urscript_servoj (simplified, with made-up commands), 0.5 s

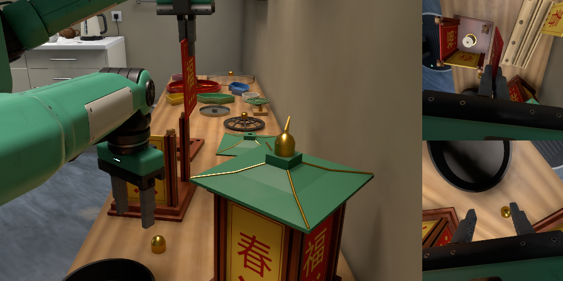R joints 89 41 -95 123 -94 85 -148, 459 -135 130, 0 1 -100, -77 64 1, 56. L joints 115 32 -92 101 110 -100 -31, 543 127 363, 2 8 -100, 98 -18 1, 3. Torso joints 595. Base. Camera 582 -688 472, 1 93 -36, 100 -1 0
right: servoj([1.5592, 0.7209, -1.6619, 2.1485, -1.6334, 1.4847, -2.5870])
right: rq_move(126)
left: servoj([2.0035, 0.5652, -1.6091, 1.7580, 1.9149, -1.7527, -0.5485])
left: rq_move(248)
set_torso([0.595])
set_base([0.000, 0.000, 0.0000])

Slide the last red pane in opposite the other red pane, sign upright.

right: servoj([1.5590, 0.7205, -1.6621, 2.1473, -1.6332, 1.4846, -2.5875])
left: servoj([2.0082, 0.5594, -1.5899, 1.8399, 1.9397, -1.7412, -0.4583])
left: rq_move(255)
set_base([0.000, 0.000, 0.0003])
